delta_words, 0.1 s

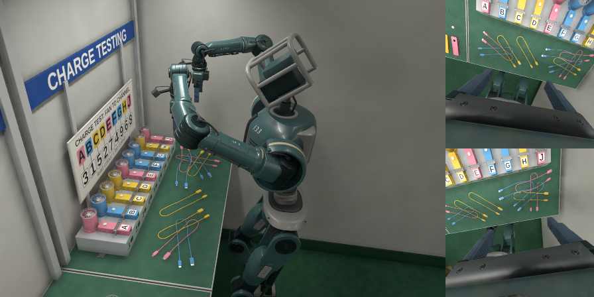R -74 619 1447, 0 100 0, 7 0 100, 110. L -128 615 1132, 0 100 0, 7 0 100, 110. Base. Camera 1068, 3 53 85, 100 -6 0

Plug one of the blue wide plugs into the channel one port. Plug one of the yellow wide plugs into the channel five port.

R right 2 away 1 tipaway 0 L right 2 up 1 away 1 tipaway 0 B528513479
